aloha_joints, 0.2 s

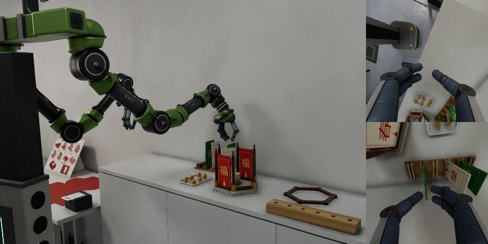R joints 26 43 70 -36 -92 -103, 668 -571 187, 24 -4 -97, 28 96 3, 16, tips 0 -17 146, 12 16 146, -12 16 146. L joints -39 33 103 -23 -107 -153, 522 -92 249, -9 2 -100, 100 1 -9, 19, tips 0 19 145, 12 -18 147, -12 -18 146. Torso joints 811. Base. Camera -938 -1103 509, 89 43 -14, 43 -90 -3
[-0.683, 0.576, 1.800, -0.405, -1.870, -2.678, 0.15, 0.000, 0.019, 0.145, 0.012, -0.018, 0.147, -0.012, -0.018, 0.146, 0.457, 0.759, 1.222, -0.624, -1.611, -1.794, 0.12, 0.000, -0.017, 0.146, 0.012, 0.016, 0.146, -0.012, 0.016, 0.146, 0.811, 0.000, 0.000, 0.000]

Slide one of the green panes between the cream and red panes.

[-0.683, 0.576, 1.799, -0.405, -1.870, -2.678, 0.15, 0.000, 0.019, 0.145, 0.012, -0.018, 0.146, -0.012, -0.018, 0.146, 0.458, 0.760, 1.183, -0.623, -1.579, -1.772, 0.12, 0.000, -0.017, 0.145, 0.012, 0.016, 0.146, -0.012, 0.016, 0.146, 0.811, 0.000, 0.000, 0.000]
